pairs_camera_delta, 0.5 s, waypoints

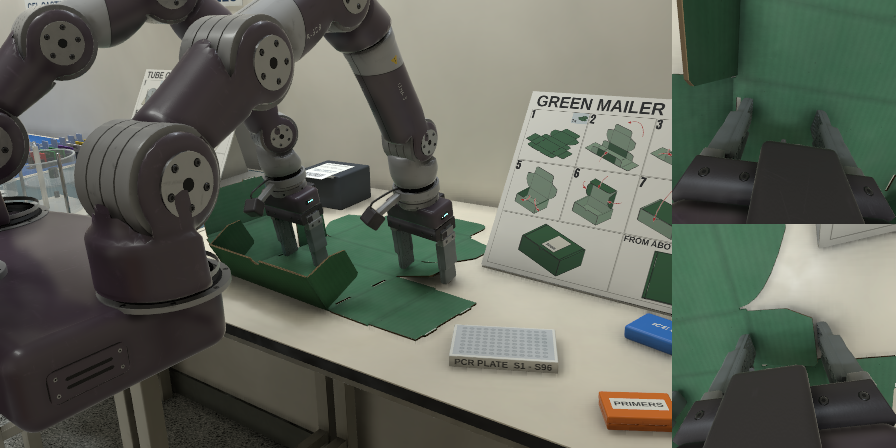R 144 67 1128, 17 85 50, 71 25 -66, 73. L -55 48 1229, 20 88 44, 69 19 -70, 69. Base. Camera 448, -6 -95 -32

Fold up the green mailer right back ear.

R: position x=-12 y=-23 z=+4 rotation rx=+0.5 ry=-0.2 rz=+0.7 | L: position x=+0 y=+11 z=+4 rotation rx=+0.1 ry=-0.1 rz=+0.1 grip=+1 | base forward=+0 left=+0 turn_left=+0.0
